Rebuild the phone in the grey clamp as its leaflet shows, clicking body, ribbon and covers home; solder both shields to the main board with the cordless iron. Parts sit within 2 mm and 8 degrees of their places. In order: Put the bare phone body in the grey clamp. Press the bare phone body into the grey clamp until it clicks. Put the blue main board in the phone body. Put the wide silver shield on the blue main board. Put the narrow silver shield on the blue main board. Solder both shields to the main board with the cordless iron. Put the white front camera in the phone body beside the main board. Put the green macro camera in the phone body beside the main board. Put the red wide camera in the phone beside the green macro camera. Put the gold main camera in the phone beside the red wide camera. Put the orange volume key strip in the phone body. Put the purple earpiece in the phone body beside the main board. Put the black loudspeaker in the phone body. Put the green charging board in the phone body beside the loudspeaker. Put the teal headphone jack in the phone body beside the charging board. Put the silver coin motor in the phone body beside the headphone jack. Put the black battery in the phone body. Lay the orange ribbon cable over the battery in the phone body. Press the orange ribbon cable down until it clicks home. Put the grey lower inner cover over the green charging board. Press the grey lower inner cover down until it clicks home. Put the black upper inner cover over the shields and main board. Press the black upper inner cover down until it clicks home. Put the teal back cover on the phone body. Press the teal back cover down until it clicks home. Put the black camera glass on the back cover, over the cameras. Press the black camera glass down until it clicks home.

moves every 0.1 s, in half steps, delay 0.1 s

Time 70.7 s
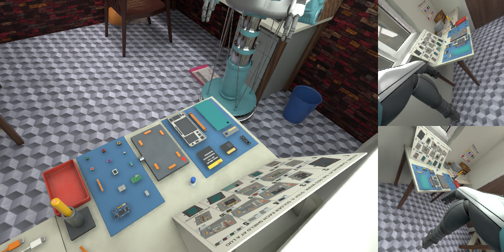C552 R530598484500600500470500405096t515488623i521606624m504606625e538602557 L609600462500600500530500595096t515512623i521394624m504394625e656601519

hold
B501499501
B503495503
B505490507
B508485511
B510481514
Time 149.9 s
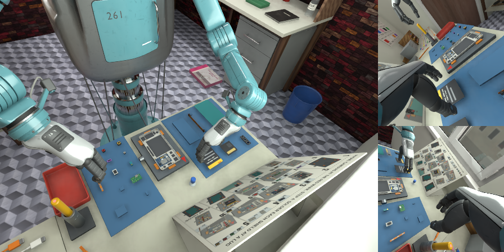C552 R455612303502600499591498459034t515522625i523571626m506572626e367583337 L532650344500600499575500566081t515501624i521406625m504406625e538597427

hold
Rt500497500i500505501m500496498
Rt500486501i498516502m499483486
Rt500474500i495526500m499474468
Rt500473499i493525498m499477459
Rt500478497i494519496m501489468
Ri496510497m501497483
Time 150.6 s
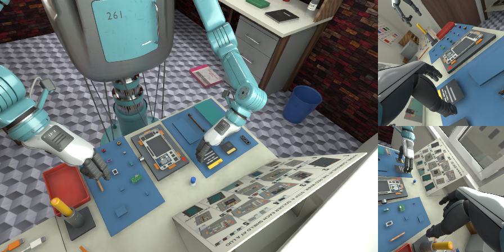C552 R455612302502600499591498459056t515500626i519596627m505546595e367583338 L532650344500600499575500566081t515501624i521406625m504406625e538597427

Rm501498493
Rm500500495
R502502500t500506501i500497501m500501496
R501506504500502500500t500511501i500491501m500501497
R502510511500504500500t500513501i500489502
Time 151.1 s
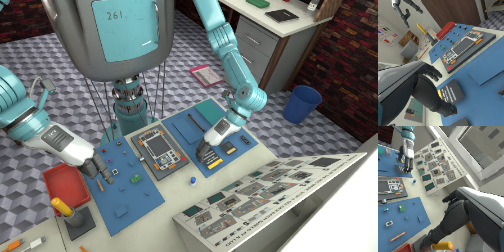C552 R455612303502600499591498459070t515489623i515605624m506543576e367583338 L532650344500600499575500566081t515501624i521406625m504406625e538597427

R502516517500506500500t500511498i500488500
R503520521500510500500t500510492i500488492
R502526525500512500500t500512485i500489489
R503532530500514500500t501510484i501489483
R504538534500514500500t501509489i501490489
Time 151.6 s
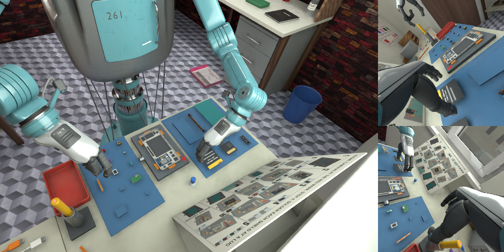C552 R455617307501600499588498453039t515509618i515584619m506544574e366586340 L532650344500600499575500566081t515501624i521406625m504406625e538597427

R504540536500516500500t501512494i501490493
R505540538500516500500t501510498i501490498
R505540540501518502500t501511499i501489499
R505542540501518502500t501507500i502488500
R505542540500518500500i501495500
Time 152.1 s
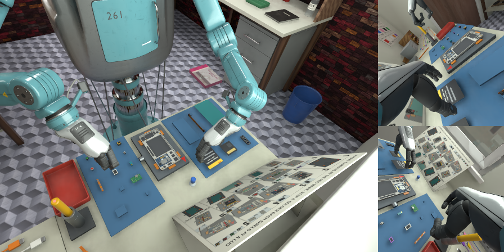C552 R456627317501600500580499440016t517525606i517568607m506543574e366593347 L532650344500600499575500566081t515501624i521406625m504406625e538597427

R503540538500516500500t500503500i500495500
R503540540500516500500t500504500i499500500
R505540540500518500500t499497499i500496499m500500499
R505540540500518502500t500499500i500498500m500501500
R504538536500516502500t500503500m500500501
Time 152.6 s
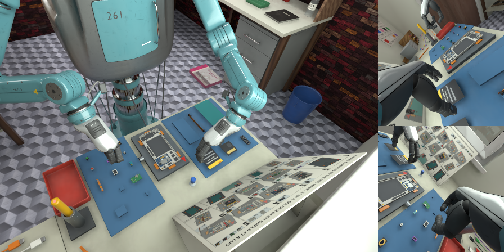C552 R457638328501600500569499428006t517531606i518561608m506543574e369602358 L532650344500600499575500566081t515501624i521406625m504406625e538597427

R504538534500514500500t501502500i500499500m499500500
R505534532500514500500i500500501m500500501
R503530530500512500500i500499500m500500499
R502526525500510500500t500502499i500498499
R503522521500506500500t500502500i500500499m500501500
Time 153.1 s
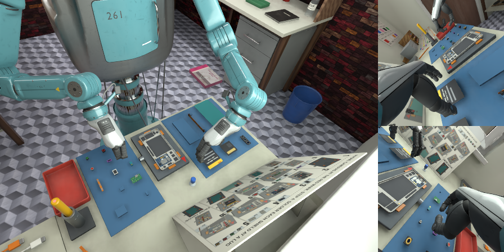C552 R458648337500600500559500419005t518532606i518560608m506544574e372608368 L532650344500600499575500566081t515501624i521406625m504406625e538597427

R502518517t500501500i500499499m500500501
R501514513t500501501i500501501m500500501
R502512511
R502510509
R501506506
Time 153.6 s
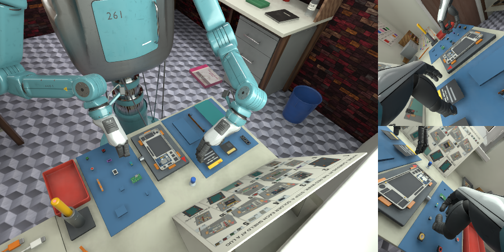C552 R459652341500600500557500418003t518534606i518559608m506544574e372610373 L532650344500600499575500566081t515501624i521406625m504406625e538597427

hold
hold
hold
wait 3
R500512500500502502500
R500524500501504502500
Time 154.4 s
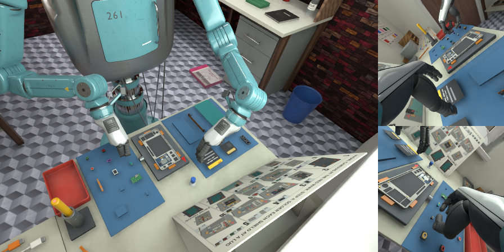C552 R459653342500600500557500418003t518534607i518560608m506544574e372610373 L532650344500600499575500566081t515501624i521406625m504406625e538597427

R500530500
R500528500
R500522500e498498500
R500516500e499498498
Re498500500
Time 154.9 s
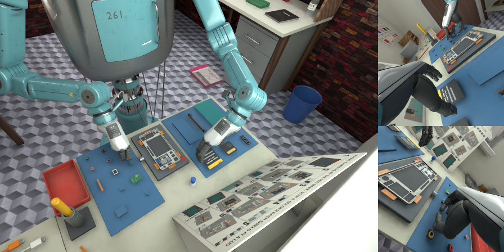C552 R459660342499600500555501417003t518534607i518560608m506544574e373611375 L532650344500600499575500566081t515501624i521406625m504406625e538597427

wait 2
R500500500
Rt500505500i501495500
hold
Ri500494500
Ri500495499
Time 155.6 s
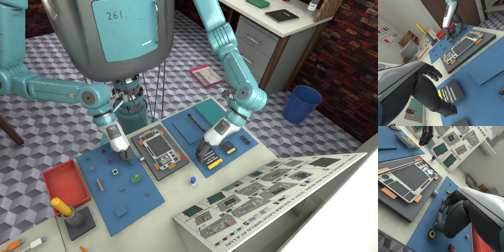C552 R459661342499600500555501417000t518537607i519556608m506544574e373611375 L532650344500600499575500566081t515501624i521406625m504406625e538597427

Rt500498499i500498499
Rt500500498i501497498m500500497
hold
Rt500503498i500497498m500500497
R500498500m500500497
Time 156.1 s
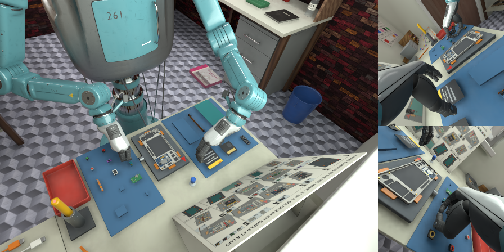C552 R459661342499600500555501417000t518536606i519554608m506544572e373611375 L532650344500600499575500566081t515501624i521406625m504406625e538597427

R500494500m500500497
R500488500m500500497
R500482500m500500497
R500480500
R500482500
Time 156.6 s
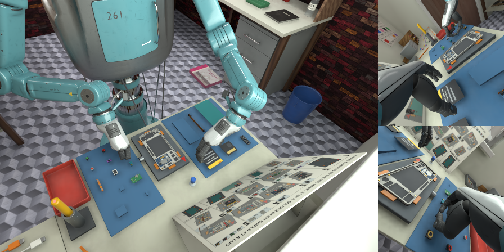C552 R459658342499600500555501417000t518536606i519554608m506544568e373611374 L532650344500600499575500566081t515501624i521406625m504406625e538597427

R500488500
R500494500
hold
hold
R507490498
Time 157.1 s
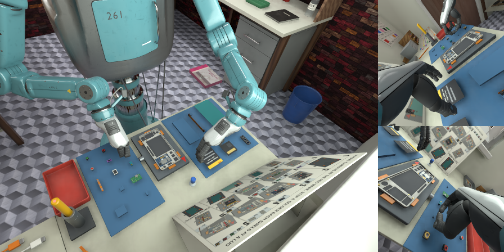C552 R459655342499600500555501417000t518536606i519554608m506544567e373611374 L532650344500600499575500566081t515501624i521406625m504406625e538597427

R516482494
R536484488
R554492482
R570498476
R581500472499498498500
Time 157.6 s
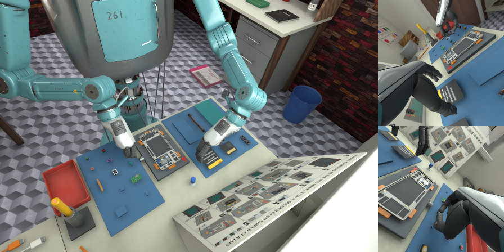C552 R466653339499600500555501417000t518536606i519554608m506544567e381613372 L532650344500600499575500566081t515501624i521406625m504406625e538597427

R583500471e580504476
R579498472e578498476
R570498476
R560500480
R545508484
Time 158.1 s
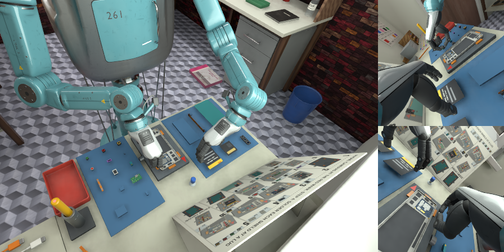C552 R487653332500600500556500417000t518536606i519554608m506544567e401614366 L532650344500600499575500566081t515501624i521406625m504406625e538596427

R529516491e524494485
R515518496e509492482
R505516497e500494484
R500510500
hold
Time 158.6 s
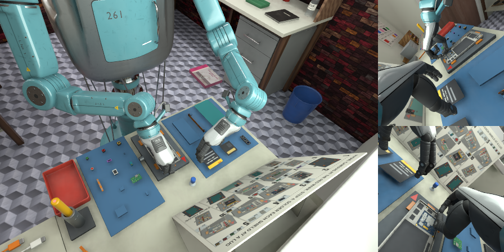C552 R494656329500600500556500417000t518536606i519554608m506544567e408612363 L532650344500600499575500566081t515501624i521406625m504406625e538597427

hold
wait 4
R500502500
R500506502
hold
hold
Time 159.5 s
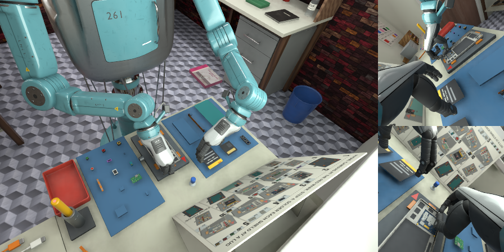C552 R494657329500600500556500417000t518536606i519554608m506544567e408613363 L532650344500600499575500566081t515501624i521406625m504406625e538597427

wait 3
Rt500502499i500498499
Rt500501500i500499500
Rt500499500i500501500
Rt500498500i500502500
hold
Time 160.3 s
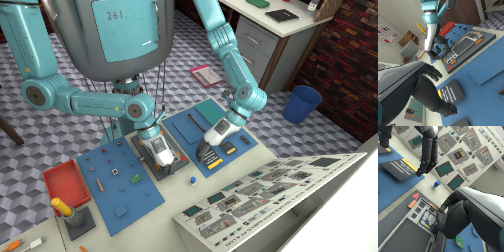C552 R494657330500600500556500417000t518536606i519554608m506544567e407613363 L532650344500600499575500566081t515501624i521406625m504406625e538597427

Rt500499500i499504500m500500502
R496492499t500501501m500499504
R490478500m500498504
R468474503t500499500i500503500m500499504
R439484506
